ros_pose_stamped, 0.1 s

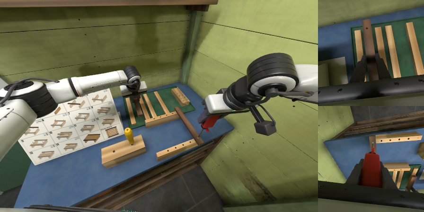R 433 -161 1015, 34 7 -94, -20 98 0, 42. L 648 203 901, 40 18 -90, 44 -90 1, 27. Base. Head 5 45. Camera 151 7 1357, 70 6 -71, 9 -100 0
right_pose: {position: {x: 0.4331, y: -0.1608, z: 1.0145}, orientation: {x: -0.101, y: 0.980, z: 0.020, w: 0.173}}
right_gripper: {position: 0.0418}
left_pose: {position: {x: 0.6480, y: 0.2033, z: 0.9009}, orientation: {x: -0.949, y: -0.219, z: -0.220, w: 0.046}}
left_gripper: {position: 0.0271}
base: {forward: 0.0000, left: 0.0000, turn_left: 0.000}
head: {pan: 0.088, tilt: 0.784}

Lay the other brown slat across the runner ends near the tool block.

right_pose: {position: {x: 0.4328, y: -0.1608, z: 1.0157}, orientation: {x: -0.101, y: 0.979, z: 0.020, w: 0.173}}
right_gripper: {position: 0.0318}
left_pose: {position: {x: 0.6042, y: 0.1753, z: 0.9091}, orientation: {x: -0.950, y: -0.218, z: -0.219, w: 0.047}}
left_gripper: {position: 0.0000}
